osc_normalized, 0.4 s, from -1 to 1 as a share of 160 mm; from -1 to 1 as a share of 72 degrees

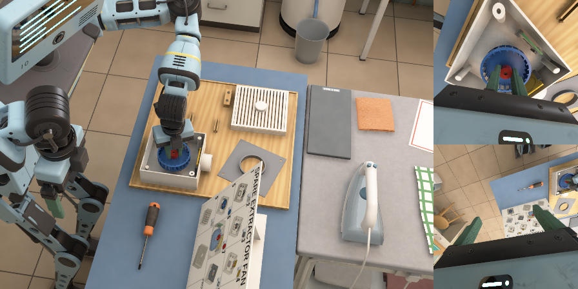R 329 -375 529, 0 0 -100, 0 100 0, 110. L 404 74 64, 0 0 -100, 87 50 0, 23. Base. Camera 686 -894 1434, -9 60 -80, 98 21 4

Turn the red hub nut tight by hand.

[0.000, 0.000, 0.000, 0.000, 0.000, 0.000, -1.00, 0.001, 0.002, 0.011, -0.001, 0.003, 0.154, 0.38, 0.000, 0.000, 0.000]
